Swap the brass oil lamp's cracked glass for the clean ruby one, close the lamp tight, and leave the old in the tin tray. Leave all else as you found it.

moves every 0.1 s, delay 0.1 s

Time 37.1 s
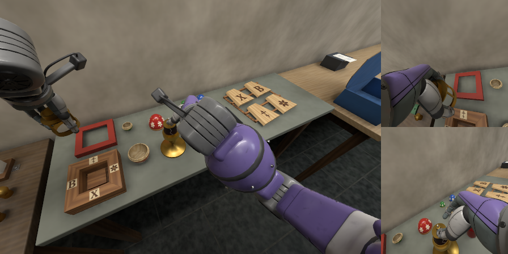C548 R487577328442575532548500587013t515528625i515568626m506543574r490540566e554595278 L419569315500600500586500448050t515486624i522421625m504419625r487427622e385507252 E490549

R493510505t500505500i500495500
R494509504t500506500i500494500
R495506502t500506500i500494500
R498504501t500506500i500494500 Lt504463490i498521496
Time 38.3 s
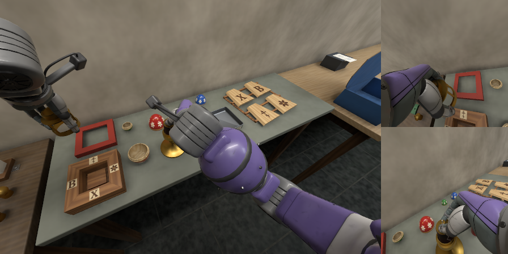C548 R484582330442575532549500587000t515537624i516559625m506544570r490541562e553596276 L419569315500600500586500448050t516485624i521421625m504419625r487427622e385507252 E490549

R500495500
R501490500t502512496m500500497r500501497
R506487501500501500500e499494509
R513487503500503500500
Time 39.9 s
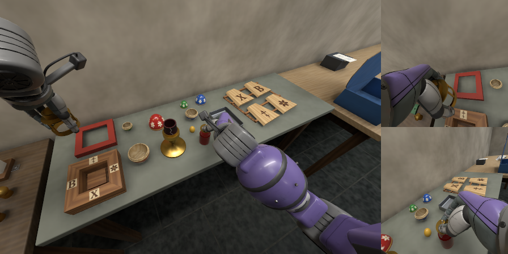C548 R514597336452575545568500573000t515537624i516559625m506545563r490543555e576598261 L419569315500600500586500448050t515485624i522421625m504419625r488427621e386507252 E490549

R500504498
R499509497t503511496
R500511497
R500510499
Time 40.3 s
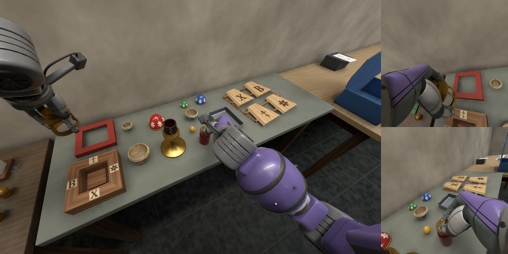C548 R514600335452575545568500573000t515537624i516559625m506545563r490543555e577598259 L419569315500600500586500448050t515485624i522421625m504419625r488427621e385507252 E490549

R500509500
R500507500
R500504500
hold
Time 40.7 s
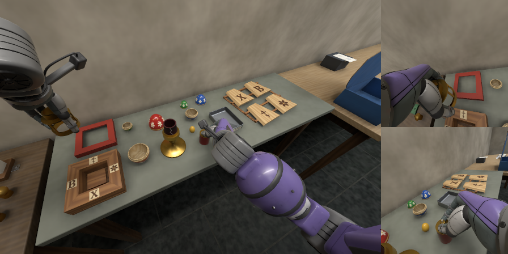C548 R514603335452575545568500573000t516537624i516559625m506545563r490543555e577599257 L419569315500600500586500448050t515485624i522421625m504419625r488427621e385507252 E490549

R500500500
hold
Rt502509498i501491498
Rt500503499i500497499
R500499500t500499500i500501500
R500498500t500499500
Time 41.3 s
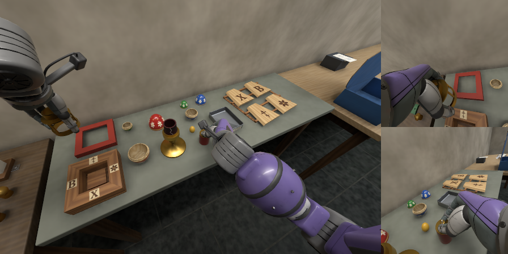C548 R514603335452575545568500573001t516536624i516560626m506545563r490543555e577599257 L419569315500600500586500448050t515485624i522421625m504419625r488427621e385507252 E490549

R500496500t500498500i500502500
R500490500i500502500
R500483500t500493500i499506500m500500502r500499502
R498474499t500488500i499511500r500499505e495496516
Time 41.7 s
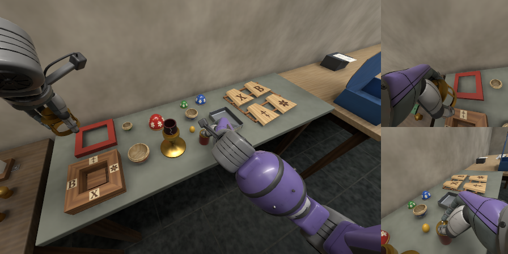C548 R514601335452575545568500573005t515534624i516562626m506545563r490543555e577599258 L419569315500600500586500448050t515485624i522421625m504419625r488427621e385507252 E490549

R496465499500499500500t500484500i499515500m500499507r500497506e491494523
R494460498500498500500t500482500i500517500m500500506r500498507e485493527
R489459496500497500500t500483500i500516500m500500506r500499505e481493529
R477472491500493501500i500509500m500500505r500500504e479495522
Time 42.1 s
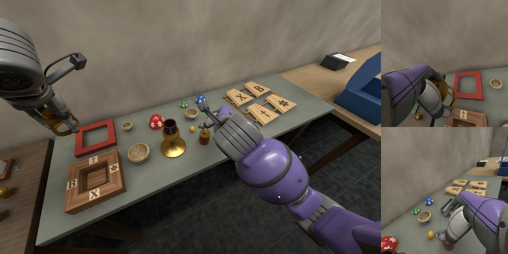C548 R513587335451575545567500574028t515518625i515578626m506544569r490540562e573597267 L419569315500600500586500448050t515485624i522421625m504419625r488427621e385507252 E490549

R466488487500489501500m500499504e479499512
R464497486500489501500e481502506
R466501486501490501500e484502502
R472502489501491501500 Lt500464490r500503500
